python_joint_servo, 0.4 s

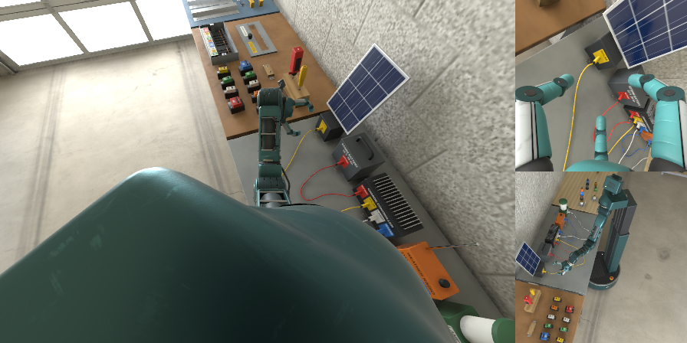R joints -41 31 92 -11 -84 117, 568 259 183, 60 -42 -68, -19 -90 39, 93, tips 0 -55 153, 48 27 153, -47 27 153. Torso joints 696. Base. Head 41 64. Camera 76 41 769, 33 29 -90, 66 -75 0
arm.servo_j([-0.715, 0.540, 1.603, -0.187, -1.474, 2.040])
arm.gripper.move(0.093)
arm.move_thumb(0.000, -0.055, 0.153)
arm.move_index(0.048, 0.027, 0.153)
arm.move_middle(-0.047, 0.027, 0.153)
torso.move(0.696)
base.move(0.000, 0.000, 0.000)
head.move(0.723, 1.120)

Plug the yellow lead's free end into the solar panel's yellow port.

finish()
